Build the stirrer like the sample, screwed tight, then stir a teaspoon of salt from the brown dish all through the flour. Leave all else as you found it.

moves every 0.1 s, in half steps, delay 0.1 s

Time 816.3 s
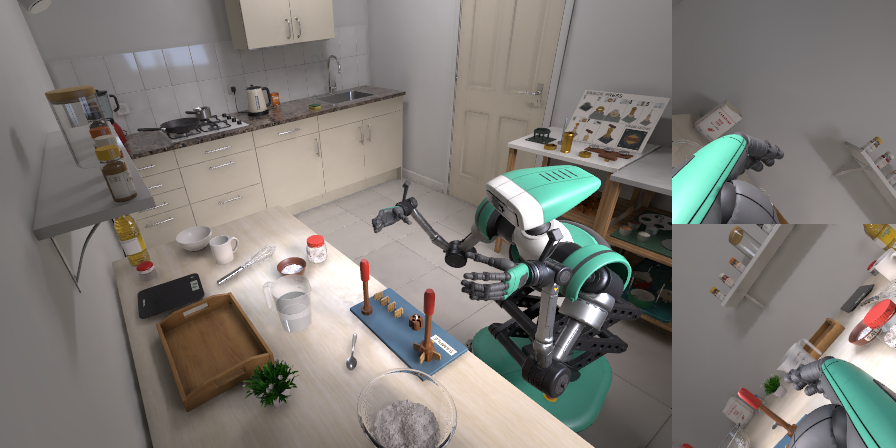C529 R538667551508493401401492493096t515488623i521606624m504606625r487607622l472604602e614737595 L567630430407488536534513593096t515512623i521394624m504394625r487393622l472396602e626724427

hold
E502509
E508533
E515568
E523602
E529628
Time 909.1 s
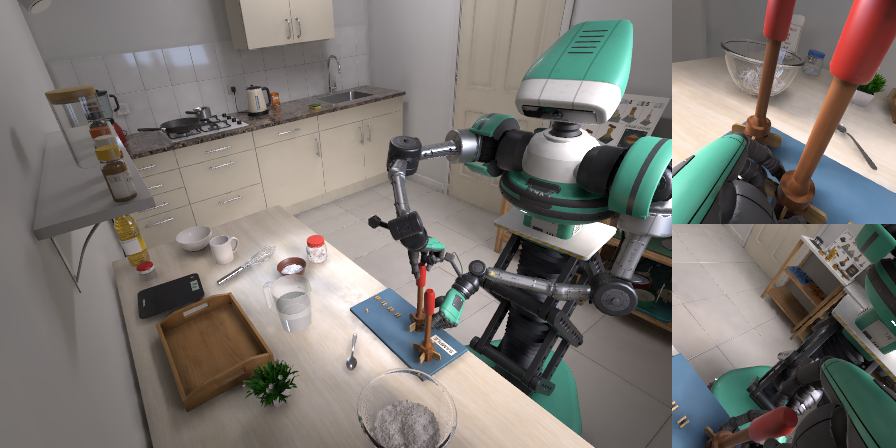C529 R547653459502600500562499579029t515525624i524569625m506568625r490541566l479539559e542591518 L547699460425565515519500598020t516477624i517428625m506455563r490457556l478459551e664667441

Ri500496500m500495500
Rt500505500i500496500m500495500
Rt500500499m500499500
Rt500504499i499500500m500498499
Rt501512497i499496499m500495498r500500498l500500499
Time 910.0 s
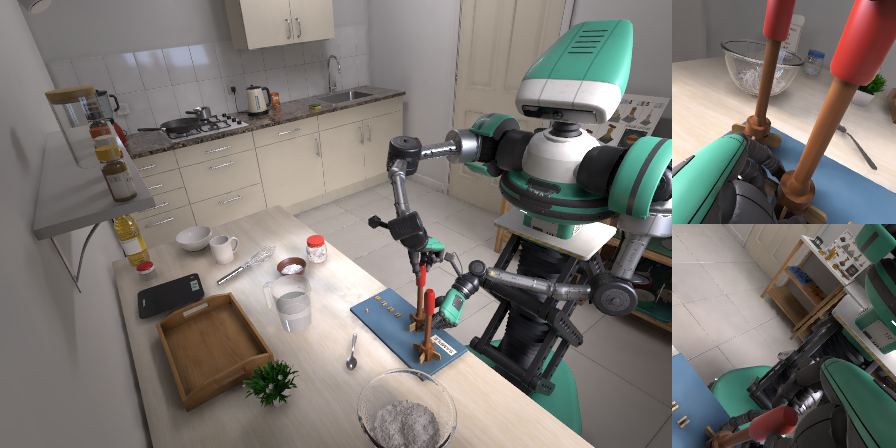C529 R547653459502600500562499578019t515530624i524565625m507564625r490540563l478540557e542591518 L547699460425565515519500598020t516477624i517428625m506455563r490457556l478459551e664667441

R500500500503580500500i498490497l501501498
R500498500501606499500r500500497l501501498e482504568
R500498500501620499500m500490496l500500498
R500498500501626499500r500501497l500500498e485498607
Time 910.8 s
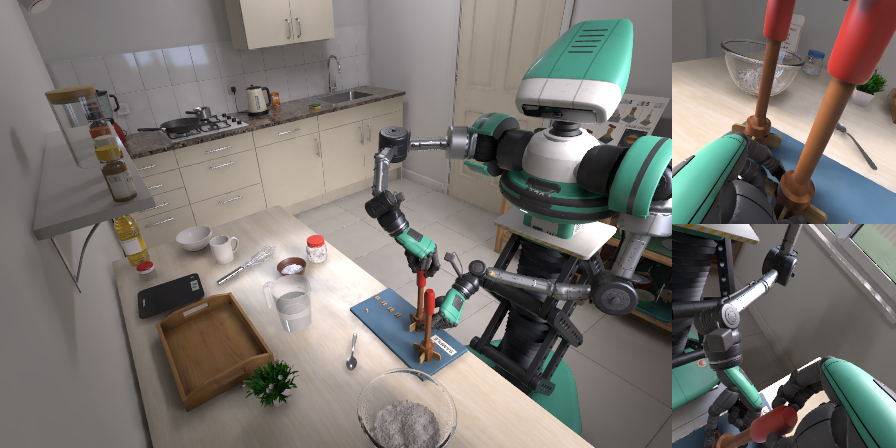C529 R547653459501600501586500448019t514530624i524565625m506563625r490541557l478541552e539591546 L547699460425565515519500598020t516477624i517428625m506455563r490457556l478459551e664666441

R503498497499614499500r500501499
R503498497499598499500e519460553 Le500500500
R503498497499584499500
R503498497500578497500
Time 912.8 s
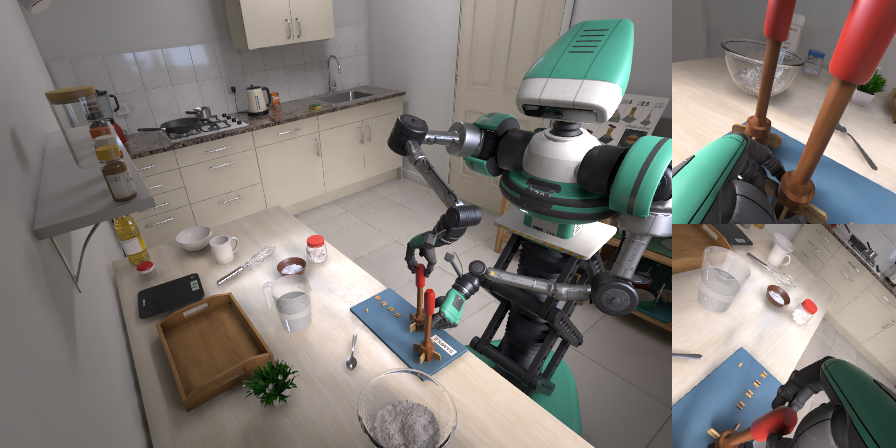C529 R546653458501600500434501575019t514530624i524564625m506563625r490542557l478542551e545576518 L547699460425565515519500598020t517477624i517428625m506455563r490457556l478459551e664666440

Rt503518494i499491497m500492497r500501499
Rt501507498i499496499m500497499
Rt500499500i500501500m500501500r500499500
Rt500499500r500499500
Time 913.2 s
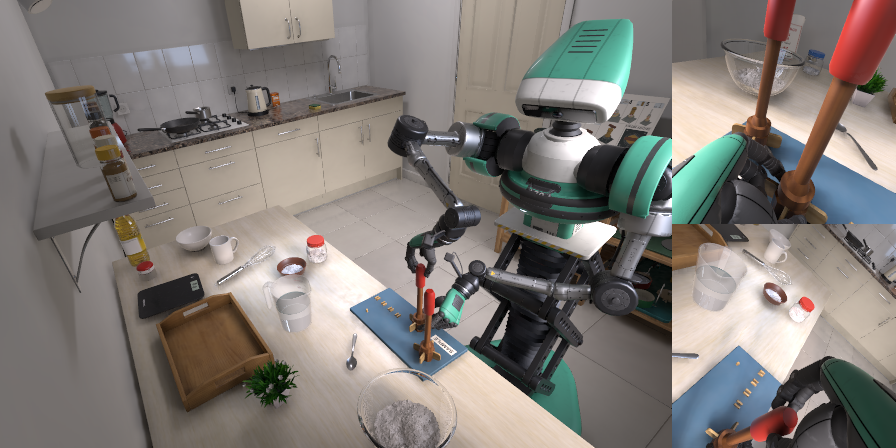C529 R547653459502600500434501575020t514529624i524565625m506563625r490543556l478542551e545577518 L547699460425565515519500598020t517477624i517428625m506455563r490457556l478459551e664666440

Rt500499500i500502500m500502500
Rt500498500i500502500m500502500
Rt500495500i500505500m500505500r500500501
Rt501492500i500507500m500509500r500500503l500499504
Rt501494500i500505500m501509500r500499504l500499503
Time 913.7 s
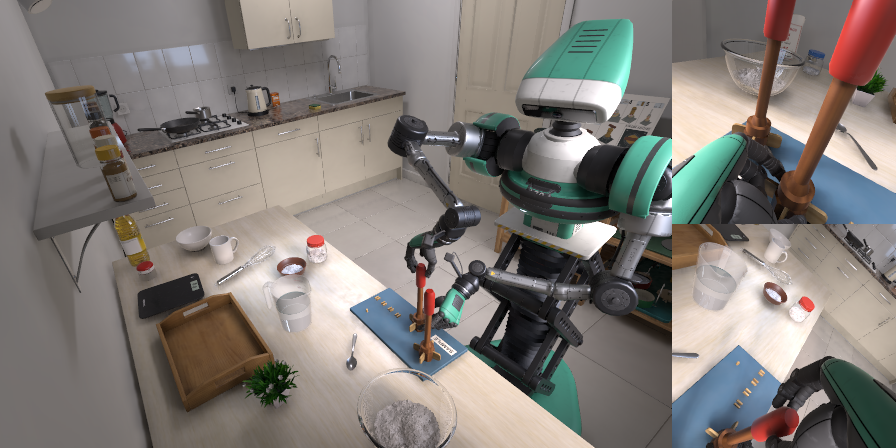C529 R547653459502600500434501575026t514526624i524568625m506567625r490542556l478542551e545577518 L547699460425565515519500598020t517477624i517428625m506455563r490457556l478459551e664666440

Rm501505500r500499507l501498506
Rm501501500
R500498500500476500500m500499500r500499504l500500503
R500498500497444500500l500500502e495484528 Lt501460484i505542480
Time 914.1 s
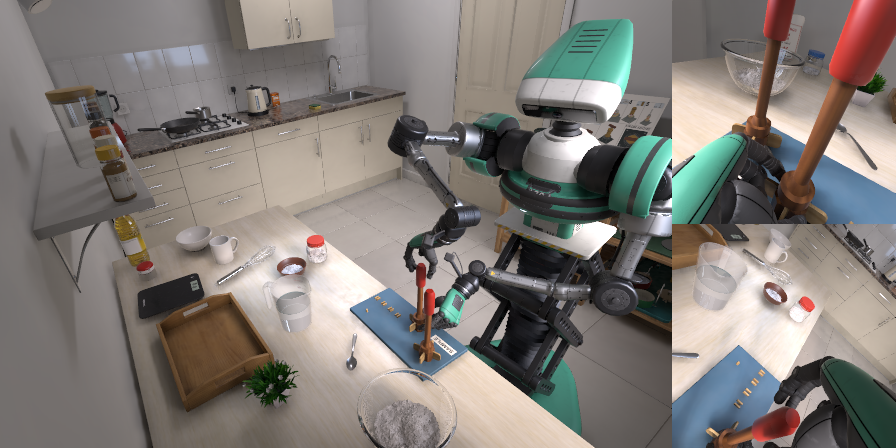C529 R547653459502600500434501575038t515520624i524573625m507575625r490541563l479539557e545577518 L547699460425565515519500598020t517477624i517428625m506455563r490457556l478459551e664666440

R500498500497410500500r500500502
R500500500497388500500e488476574
R500498500496378502500
R500500500496374502500l500500501e489488611
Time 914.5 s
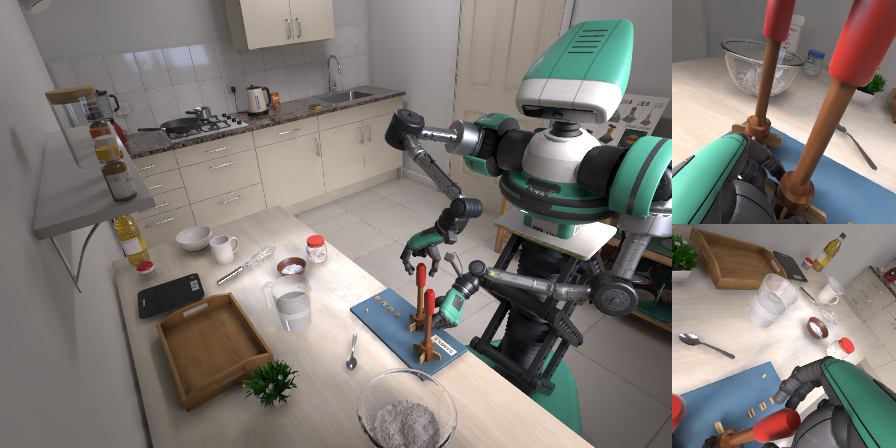C529 R546653458502600500405502530038t515520624i524573625m506574625r490540565l479539559e543573527 L547699460425564515519500598020t516477624i516428625m506455563r490457556l478459551e664666440

R501498499496374502500
R503498500496374502500e501510622
R503498500496382502500
R501498499494392500500
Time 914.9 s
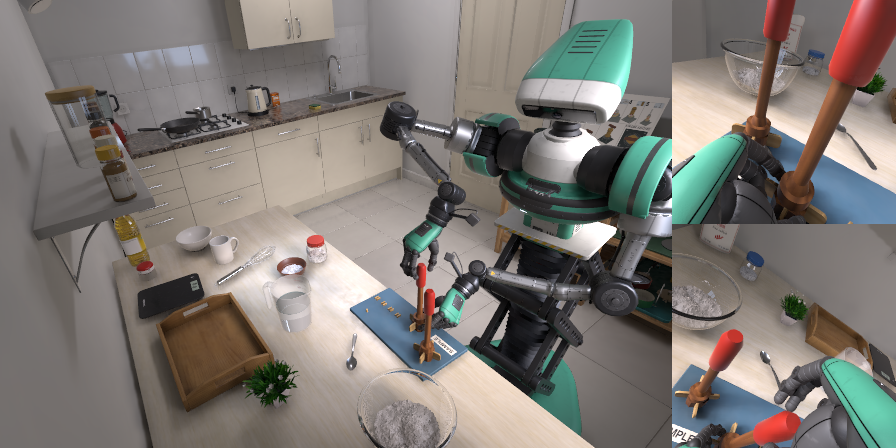C529 R547653458502600501415502447038t515520624i524573625m506574625r490540566l478539560e542573549 L547699460425564515519500598020t516477624i516428625m506455563r490457556l478459551e664666440

R499500499496402499500e510512562
R499500499497414500500
R497498497497424500500
R496498499497428500500e495538517
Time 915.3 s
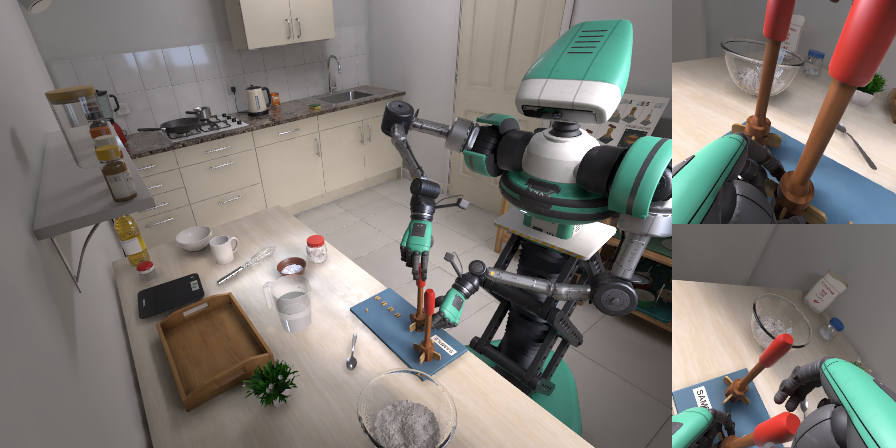C529 R547653458501600501469501405038t515520624i524573625m506574625r490540566l478539560e544575562 L547699460425564515519500598020t516477624i516428625m506455563r490457556l478459551e664667440

R494500500497426500500e488568513
R496502504497422500500e487582505
R496502504499420501500e487574488
R497502503499408501500
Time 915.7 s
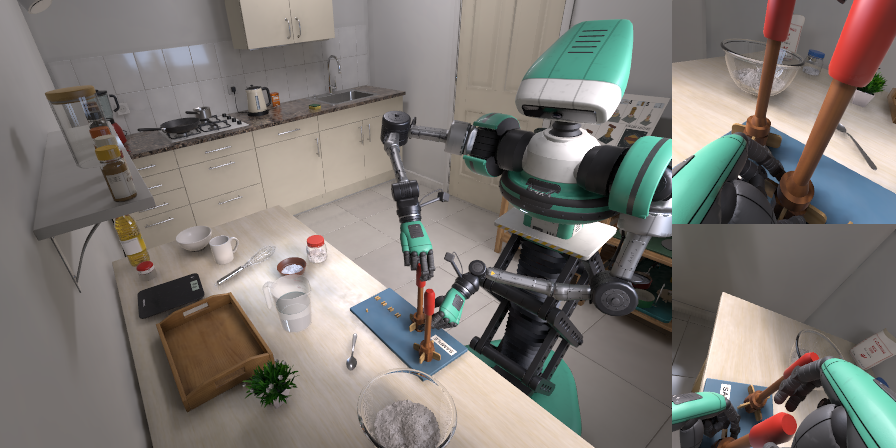C529 R547653458502600501520500402038t515520624i524573625m506574625r490540566l478539560e542585564 L547699460425565515519500598020t516477624i516428625m506455563r490457556l478459551e664666440

R500498500499392501500
R500502500497380500500
R501500499497376500500
R500500500497374500500e494510384
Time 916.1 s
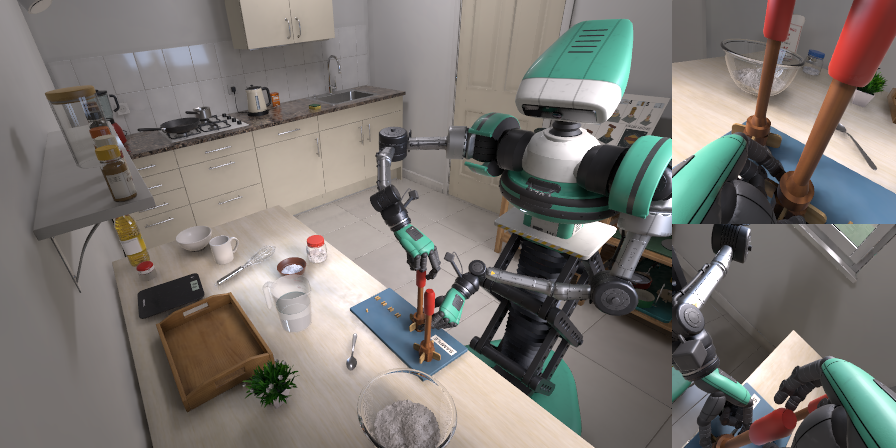C529 R547653459502600500579499438038t515520624i524573625m506574625r490540566l478539560e539595553 L547699460425565515519500598020t516477624i516428625m506455563r490457556l478459551e664666440

R500500500499374501500e504496385
R500500500497374503500e511486386
R499500499497372503500
R497500500499382504500e519488413
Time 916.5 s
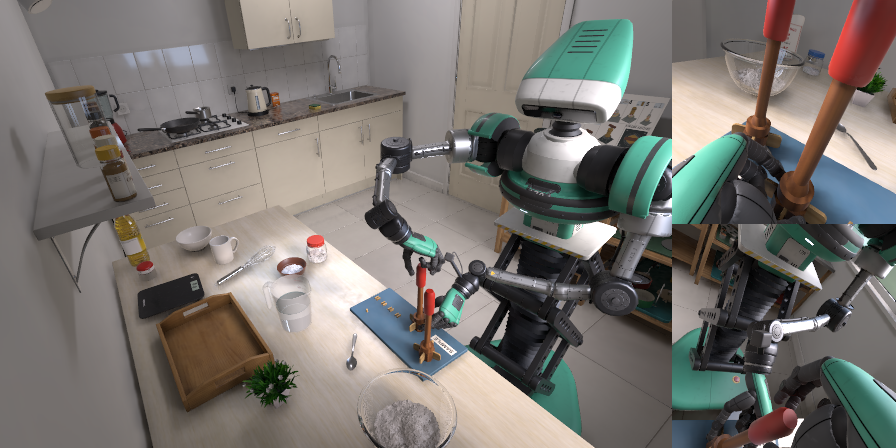C529 R547653459503600499598497520038t515520624i524573625m506574625r490540566l478539560e539595531 L547699460425565515519500598020t516477624i516428625m506455563r490457556l478459551e664666440

R497500500500400503500e519474436
R497498500502432504500
R497498500e508478480
R499502501500492503500e501492496
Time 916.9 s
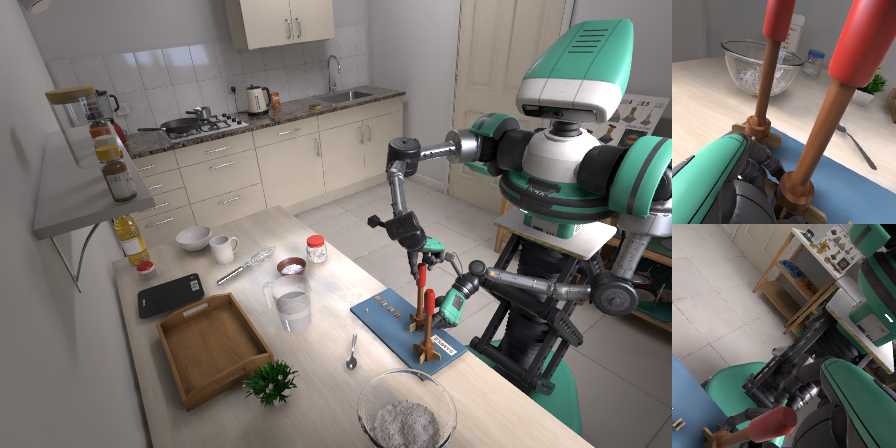C529 R547653458503600500563498578038t515520624i524573625m506574625r490540566l478539560e542592518 L547699460425565515519500598020t516477624i516428625m506455563r490457556l478459551e664666440

hold
hold
hold
hold
Rt501502500
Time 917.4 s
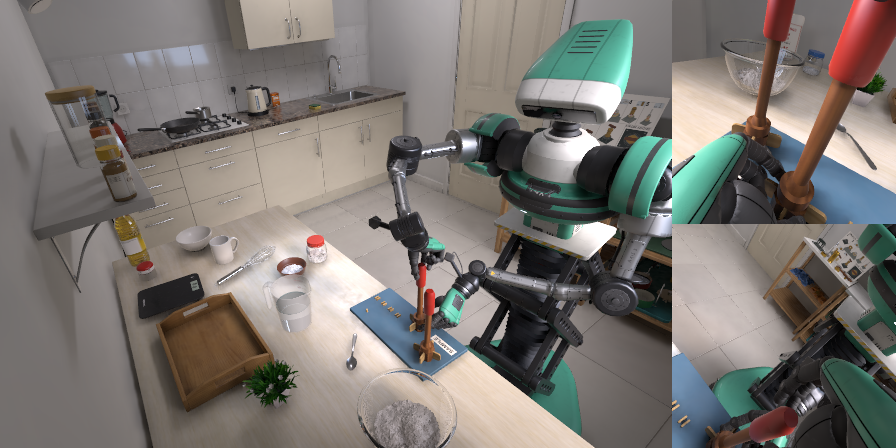C529 R547653459502600500560499580038t515520624i524573625m506574625r490540566l478539560e542591518 L547699460425564515519500598020t516477624i516428625m506455563r490457556l478459551e664666440

R500500500t501508499i499497500m500496499r500500499l501500499
Rt500502500i500498500m500498500r499500500l501500500
Rt500506499i500497500m500497500l500500499
Rt501514497i499493499m500493499r500500497l500500498
Rt500503500i500499500m500499500r501500500l500499500
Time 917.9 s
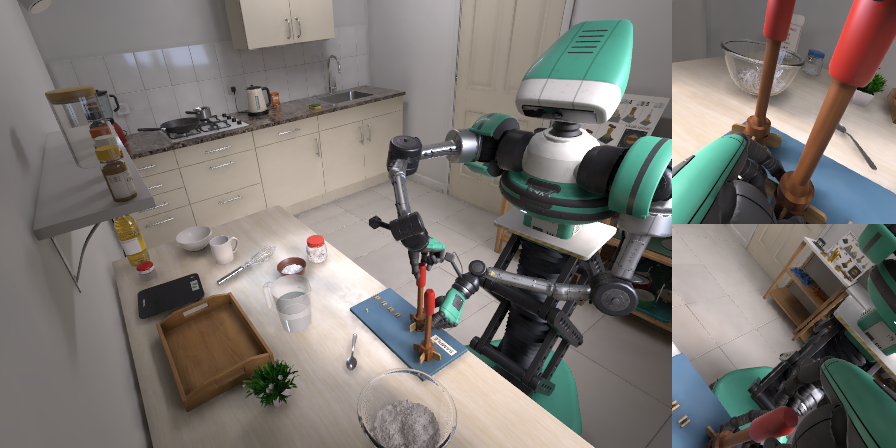C529 R547653459502600500560499580031t515525624i524571625m506571625r490540566l479539559e542591518 L547699460425564515519500598020t516477624i516428625m506455563r490457556l478459551e664666440

Rt501507499i500496499m500496499r500500498l500500499
Rt501513496i499493498m500494498r500500497l500500498
Rt502520493i499490497m500491496l501501497
Rm500492497r500500497
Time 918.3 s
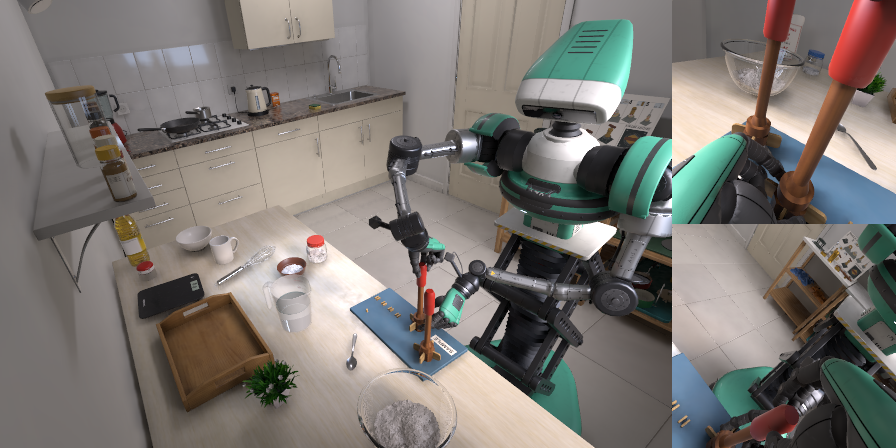C529 R547653459502600500560499580021t515531623i524567624m506567624r490540563l478539558e542591518 L547699460425564515519500598020t516477624i516428625m506455563r490457556l478459551e664666440

R500498500500518500500t502519494i499488498m499490497r500500497l501501498
R501498499501546499500l500500498
R500500500501578499500t502519493i498488497r500501497l500500498e487504540
R500500500501602499500t502521493i498487497m500489497r500501497l500500498
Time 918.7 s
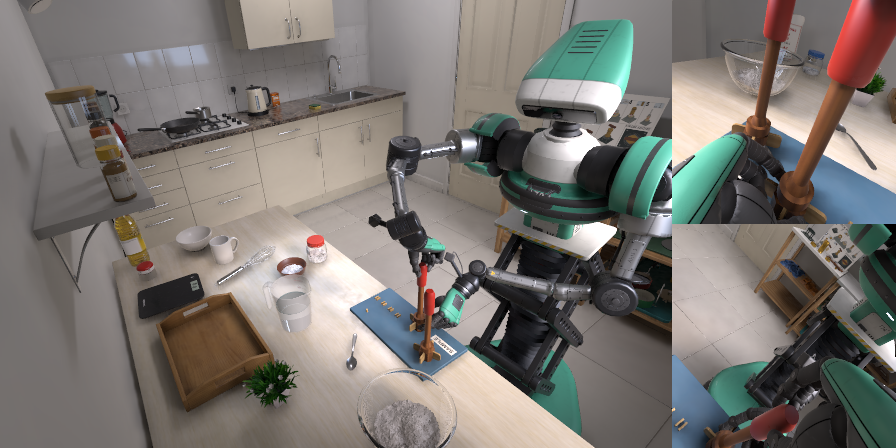C529 R547653458502600500571499571019t515532623i524566625m506566624r490540560l479540555e542592519 L547699460425564515519500598020t515477624i516428625m506455563r490457556l478459551e664666440

R499500501503614500500t502519494i498489497m500491498l500501498e483498585
R500500500501618499500t503521492i498488496m500490496l500501498
R500500500501618499500t503522492m500491496r499501499
R500500500501618499500l500501499e498494610
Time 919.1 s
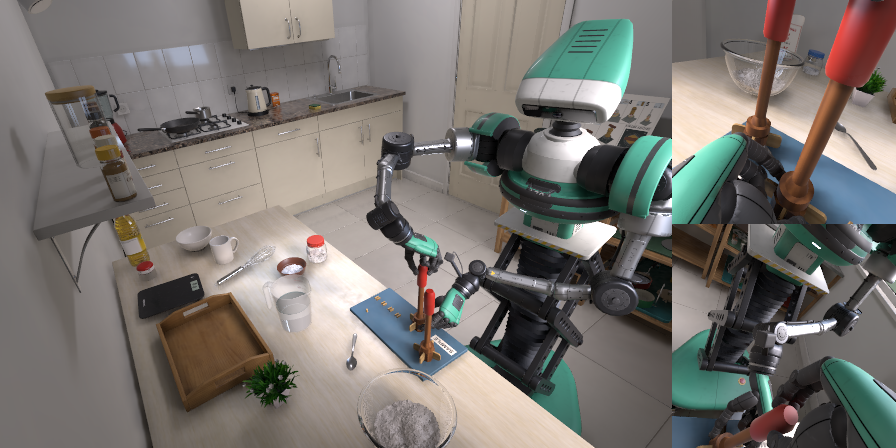C529 R547653458501600500600499505018t515532623i524566625m505565625r490541557l478541552e539592534 L547699460425564515519500598020t516477624i516428625m506455563r490457556l478459551e664666440

R500500500501618499500
R500500497500618500500r500501499e513480603
R501500499499610499500
R503498497500600497500e516464562
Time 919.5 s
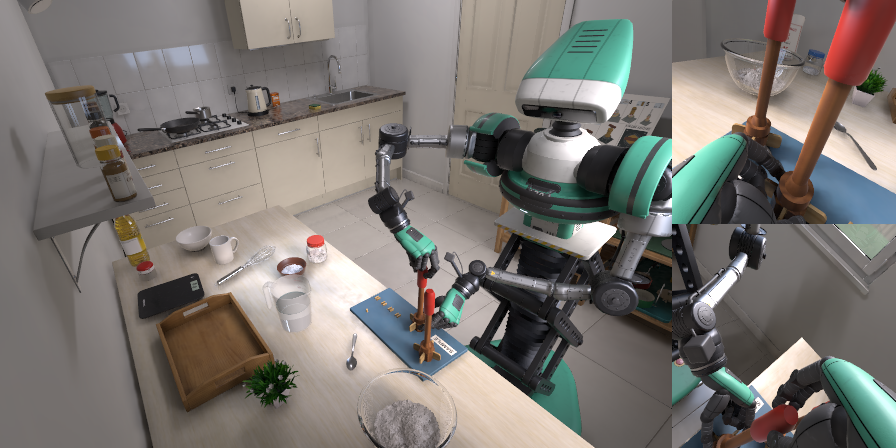C529 R547653458501600501572500430018t515532623i524565625m505565624r490542556l478542551e540590555 L547699460425564515519500598020t516477624i516428625m506455563r490457556l478459551e664666440

R503498497500592497500
R501500496501586499500
R503500497501580499500
R501500499501578499500e502504507
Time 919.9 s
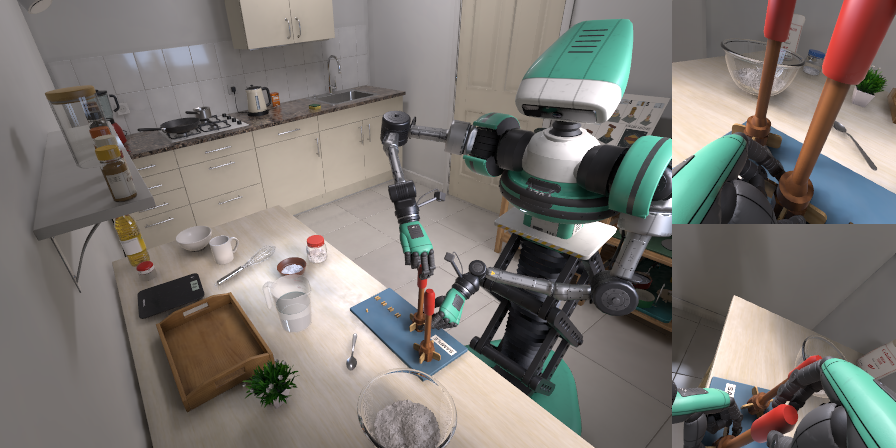C529 R547653459501600501515501401018t514532623i524565625m505565624r490543556l478542551e543583564 L547699460425564515519499598020t516477624i516428625m506455563r490457556l478459551e664666440

R499500499501582499500e494528503
R494500500501590499500
R494500500503600500500
R496500499503610500500
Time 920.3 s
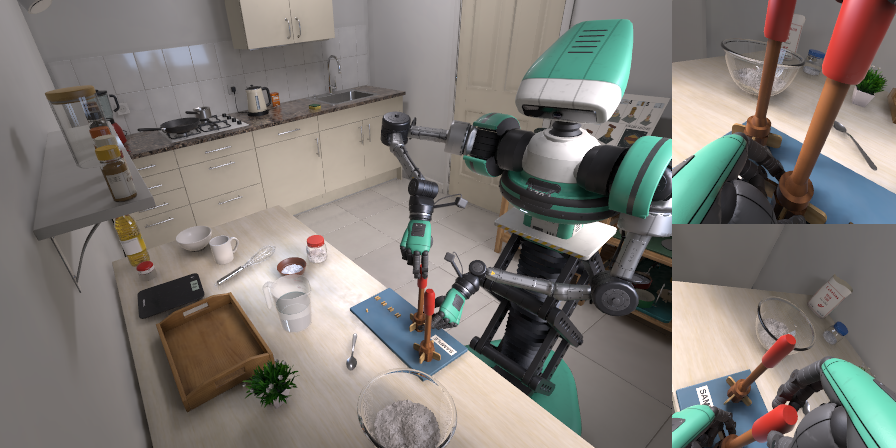C529 R547653459503600500460501408018t514532623i524565625m505565624r490543556l478542551e543585564 L547699460425564515519499598020t516477624i516428625m506455563r490457556l478459551e664666440

R497500497503610500500e483488407
R497500497504596501500
R497500500504582501500t505523491m500491497
R497500500503570500500
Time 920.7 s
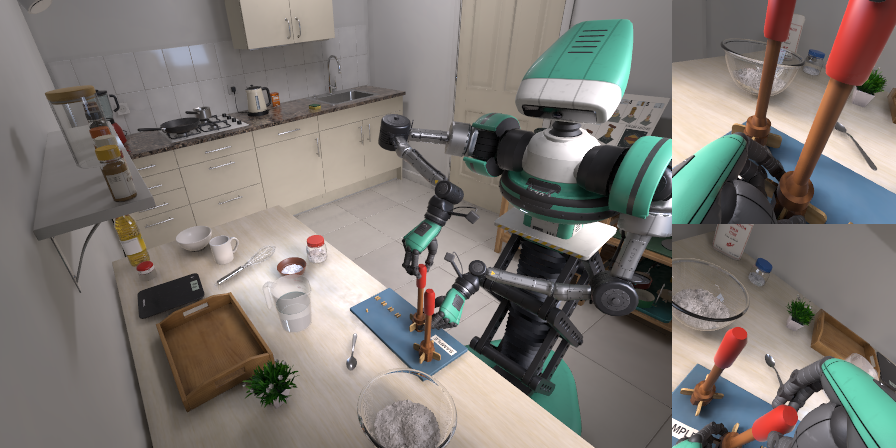C529 R547653458502600499410502457018t514532623i524565625m505565624r490543556l478542551e540583549 L547699460425564515519499598020t516477624i516428625m506455563r490457556l478459551e664666440

R499500501504566498500e502496431
R500500500504562498500
R500500500504562498500
R500502500504562498500
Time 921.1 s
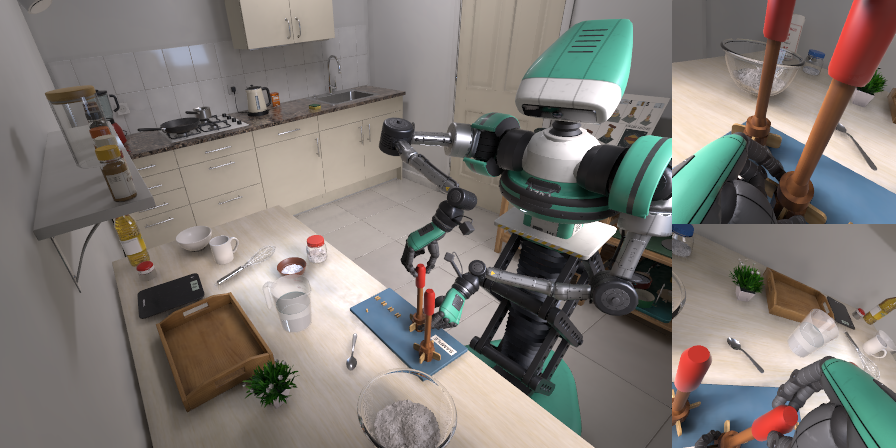C529 R547653459502600499400502501018t514532623i524565625m505565624r490543556l478542551e540582537 L547699460425565515519500598020t516477624i516428625m506455563r490457556l478459551e664666440

R500500500504562498500e507504449
R500500500504562498500e513484449
R500500500501552499500t509522492i498488497e513476460
R500500500501530499500
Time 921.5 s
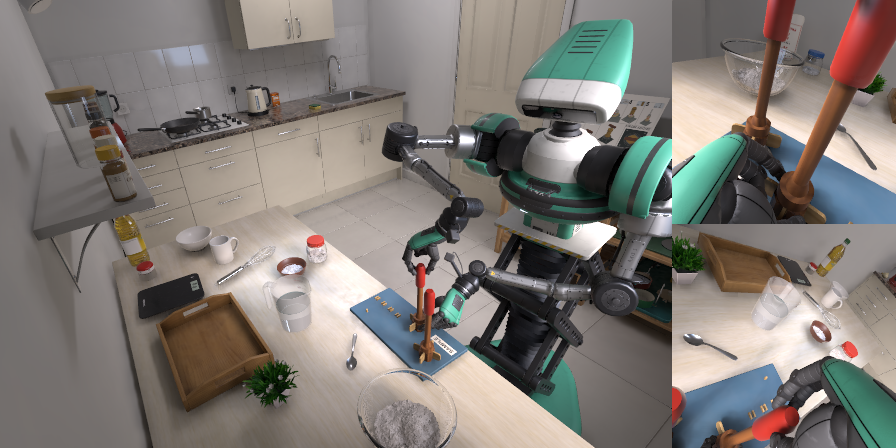C529 R547653459502600500409502541018t511532623i524565625m505566624r490543556l478542551e541583526 L547699460425564515519500598020t515477624i516428625m506455563r490457556l478459551e664666440

Lt505461484
Rt511522491m500489496
hold
Rt512523491
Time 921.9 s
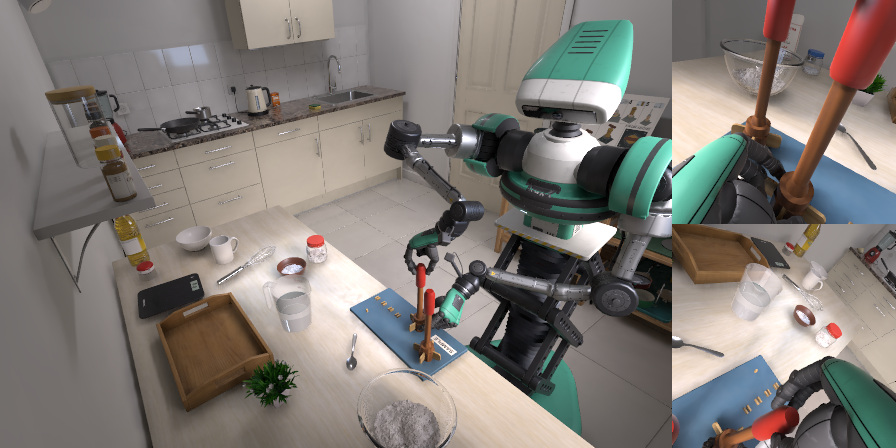C529 R547653459502600500415502553018t511532623i524564625m506566625r490543556l478542551e542581524 L547699460425564515520499598020t515477624i516428625m506455563r490457556l478459551e664666440

R500500500500502500500
R500500500500504500500
R500500500501514499500t512523491i497488496e504490490
R499500499501522499500e511484483
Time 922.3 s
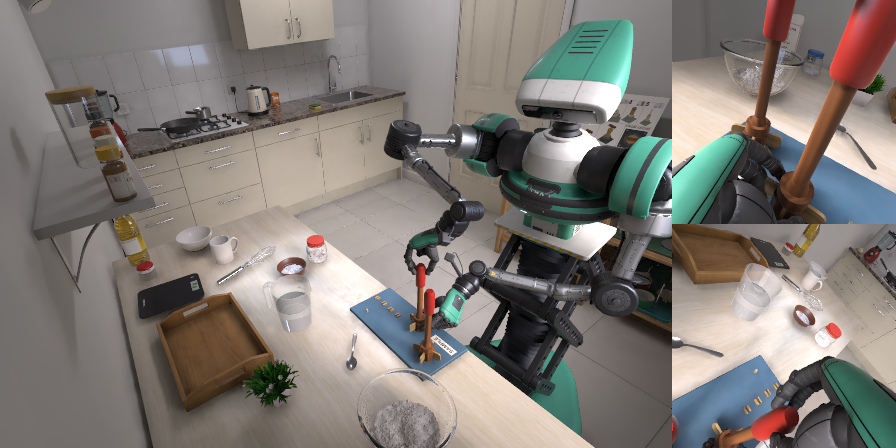C529 R547653459501600500415501553018t512532623i525564625m506565625r490543556l478542551e542581523 L547699460425564515520499598020t515477624i517428625m506455563r490457556l478459551e664666440

R499500499500520500500
Rt513523491
hold
Rt506518494i498491497m500491497
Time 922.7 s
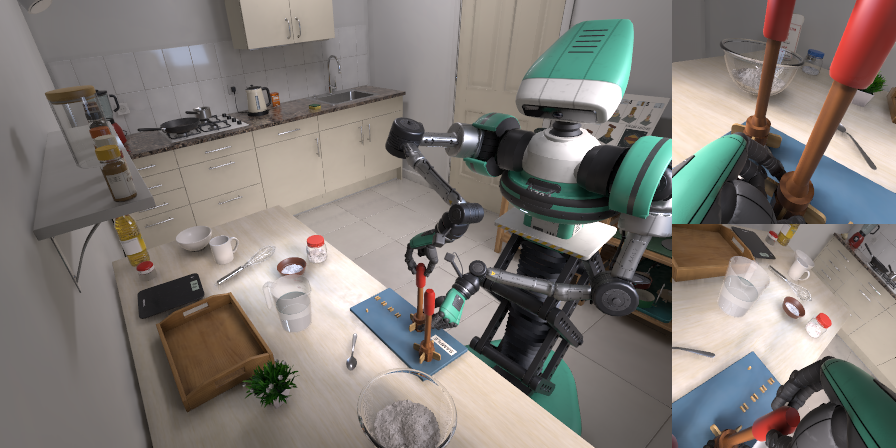C529 R547653459501600500422501562018t516532623i524564625m506566625r490543556l478542551e543579521 L547699460425564515520499598020t515477624i517428625m506455563r490457556l478459551e664666440

Rt497506498i499498499m500497499
Rt492495501i501503501m500501500
Rt492494501i501504501m500502500
Rt494494501i501505501m500502500
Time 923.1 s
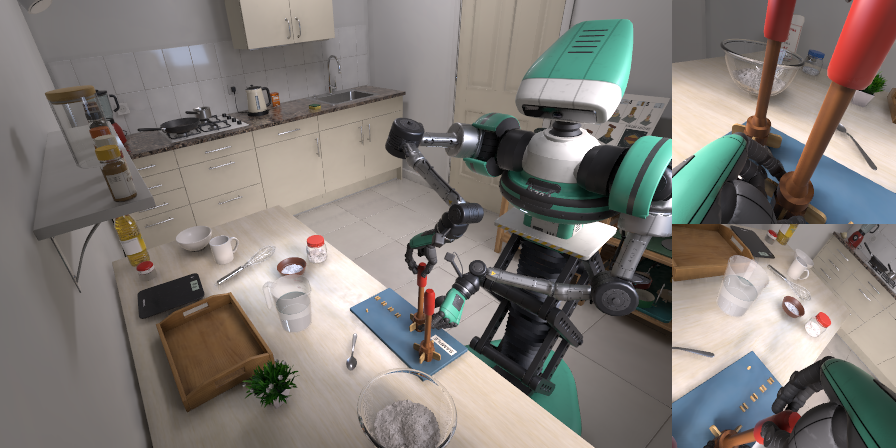C529 R547653459501600500422501562014t522535622i523561624m505566625r490543556l478542551e543579521 L547699460425564515519500598020t515477624i516428625m506455563r490457556l478459551e664666440

Rt496496500i501504500m500503500
Rt497493500i500506500m500505500r500500501l500500501
Rt498490500i500507500m501507500r500500503l501498503
Rt499492501m501504500r500499504l501497504
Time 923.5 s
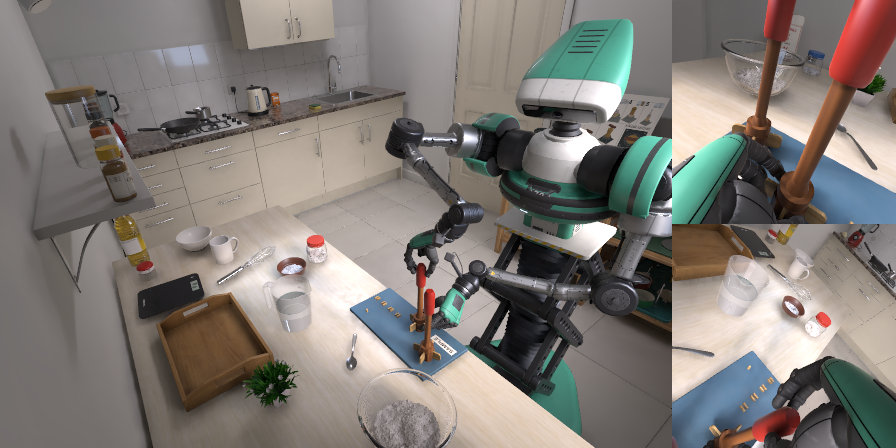C529 R547653459502600500422501562026t516528623i524567625m505569625r490543556l478542551e543579521 L547699460425565515519500598020t516477624i516428625m506455563r490457556l478459551e664666440

Rr500498507l501498505
Rt500499501r500499504l500499504
Rr500501504l500500503
Rr500500502
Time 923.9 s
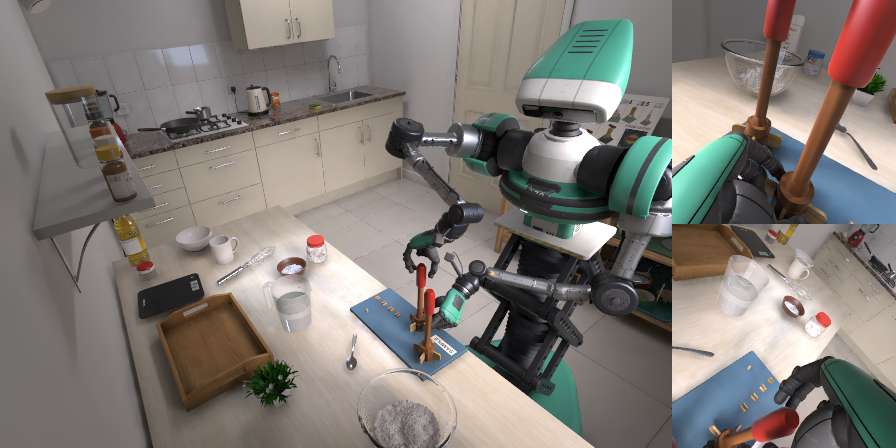C529 R547653459501600500422501562038t515520624i524573625m506574625r490541562l479539557e543579521 L547699460425565515519500598020t516477624i516428625m506455563r490457556l478459551e664666440

Rr500500502l501500502
hold
Rr500499501
Rt500498500i500503501m500502501r500499501 Lt501477493i502525492
Lt500498500i500503500
